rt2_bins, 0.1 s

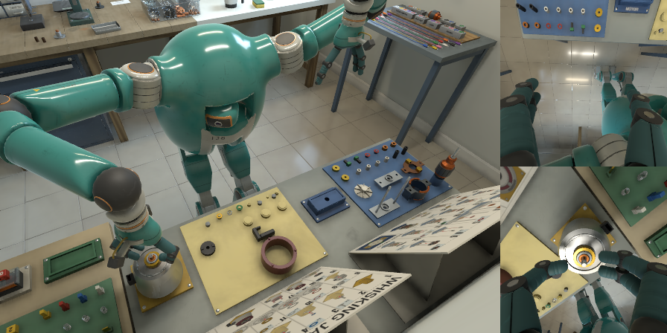R 487 -347 108, -1 0 -100, -63 -78 1, 40, tips 0 -29 130, 12 27 130, -12 27 130. L 259 314 274, 0 0 -100, 0 -100 0, 126, tips 0 75 145, 12 -74 147, -12 -74 147. Base. Camera 849 -295 709, -61 32 -72, 46 89 1

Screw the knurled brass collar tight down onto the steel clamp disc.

0 128 128 123 128 128 128 177 128 128 128 128 128 128 128 128 128 128 128 128 128 128 128 0 128 128 128 128 128 128 128 128 128 128 128 128
